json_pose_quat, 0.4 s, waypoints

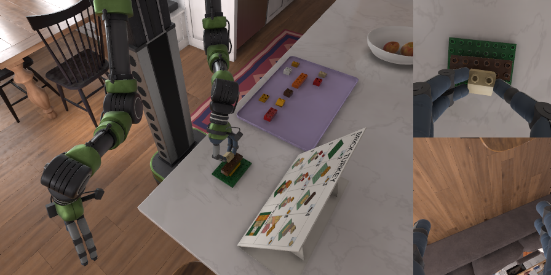R 386 -744 183, 27 -40 -88, 94 -6 32, 126, tips 0 -75 146, 12 74 147, -12 74 147. L 498 -242 85, 26 1 -97, 1 -100 0, 26, tips 0 21 144, 12 -22 146, -12 -23 146. Base. Camera 827 -681 872, -43 45 -78, 78 63 -7
{"right": {"position": [0.386, -0.744, 0.183], "rotation": [0.246, 0.729, 0.638, -0.029], "gripper": 0.126, "thumb": [0.000, -0.075, 0.146], "index": [0.012, 0.074, 0.147], "middle": [-0.012, 0.074, 0.147]}, "left": {"position": [0.498, -0.242, 0.085], "rotation": [0.003, -0.991, -0.007, -0.131], "gripper": 0.026, "thumb": [0.000, 0.021, 0.144], "index": [0.012, -0.022, 0.146], "middle": [-0.012, -0.023, 0.146]}, "base": [0.000, 0.000, 0.000]}

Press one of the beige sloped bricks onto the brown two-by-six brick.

{"left": {"position": [0.497, -0.241, 0.071], "rotation": [0.016, -0.991, -0.027, -0.134], "gripper": 0.012, "thumb": [0.000, 0.008, 0.140], "index": [0.012, -0.010, 0.143], "middle": [-0.012, -0.012, 0.143]}}
